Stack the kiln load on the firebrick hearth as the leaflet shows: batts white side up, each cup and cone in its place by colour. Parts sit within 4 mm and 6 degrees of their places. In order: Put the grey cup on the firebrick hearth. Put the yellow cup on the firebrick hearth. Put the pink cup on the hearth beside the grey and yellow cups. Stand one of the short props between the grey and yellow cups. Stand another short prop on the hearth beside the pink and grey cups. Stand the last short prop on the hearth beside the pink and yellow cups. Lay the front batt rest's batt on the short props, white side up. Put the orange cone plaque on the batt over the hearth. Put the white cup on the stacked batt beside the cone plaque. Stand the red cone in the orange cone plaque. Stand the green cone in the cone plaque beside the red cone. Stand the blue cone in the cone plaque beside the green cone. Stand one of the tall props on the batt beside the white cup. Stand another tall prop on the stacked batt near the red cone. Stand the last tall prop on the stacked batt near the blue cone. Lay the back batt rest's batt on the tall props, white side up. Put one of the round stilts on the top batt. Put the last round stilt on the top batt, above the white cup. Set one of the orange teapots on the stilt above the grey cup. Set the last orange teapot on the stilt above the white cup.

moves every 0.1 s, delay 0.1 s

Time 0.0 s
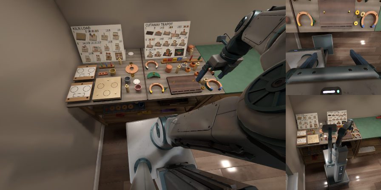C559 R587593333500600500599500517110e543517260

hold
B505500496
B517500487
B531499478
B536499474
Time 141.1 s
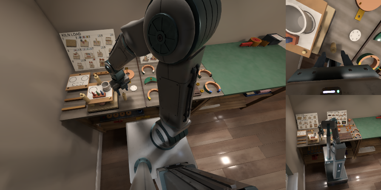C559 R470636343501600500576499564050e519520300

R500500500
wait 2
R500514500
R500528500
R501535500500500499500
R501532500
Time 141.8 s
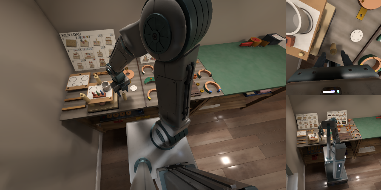C559 R470642343501600500576499565050e517521304

R501523499500500500500
R500513499
R500505500
hold
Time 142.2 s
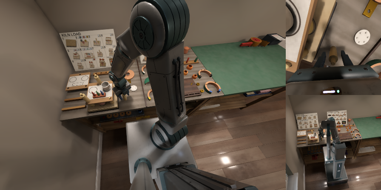C559 R471652343501600500576499565050e512525310

R501500500
R501500500500500500466
hold
hold
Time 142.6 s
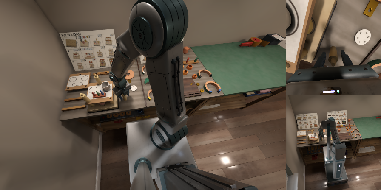C559 R471653343501600500576499565050e512525311

hold
hold
hold
hold
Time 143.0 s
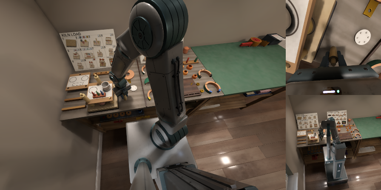C559 R471653343501600500576499565025e512525311

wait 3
R500488500
R499475500
R498462499
R496454498
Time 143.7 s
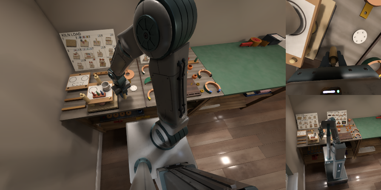C559 R470646343501600500576499565025e514523307

R490449495
R483449490
R471462482
R462477477
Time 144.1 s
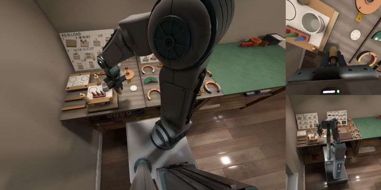C559 R465625340501600501576499564025e521518295

R463492478
R470501482
R483504489
R492504495
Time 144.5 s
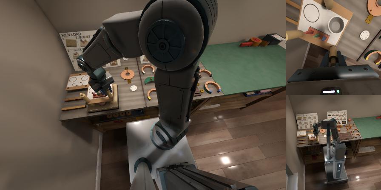C559 R452622332502600501576498565025e517519295

R498503499
R499502500
R500501500
hold
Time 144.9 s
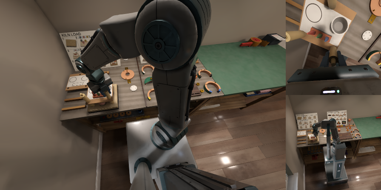C559 R450623331501600501576499565025e515520296

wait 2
R500501500
R500503500
R500505500
R501506500
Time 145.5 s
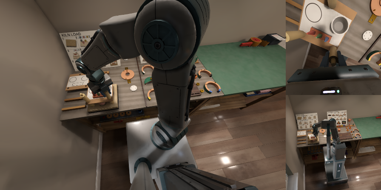C559 R450624331501600501576499565025e515520297

R501506500
R500505500
R500505500
R500505500
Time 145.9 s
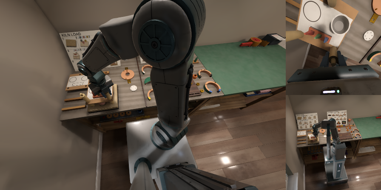C559 R450627331501600500576499565025e514520298

R500504500
R500500500
hold
hold
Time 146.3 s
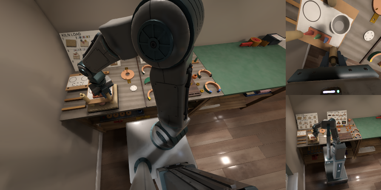C559 R450627331501600501576499565025e514520298

hold
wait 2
R501500500500500500510
hold
hold
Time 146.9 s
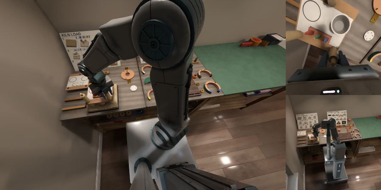C559 R450627331501600501576499565035e514520298

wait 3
R500490500
R499480500
R499471499
R497469502500500501500
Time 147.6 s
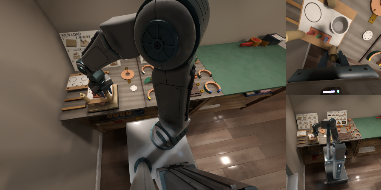C559 R450623331501600501576499565035e516519296

R487474517496501505500
R475483533491503509522
R467494546488504513500
R463500548486505516532
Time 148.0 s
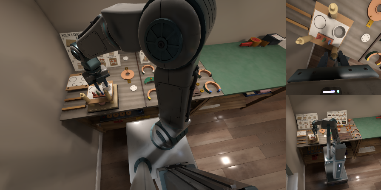C559 R444612337494600495577508563046e516520299

R462502549485506519500
R461503550484507521517
R461505549483507523500
R460507548483507524500
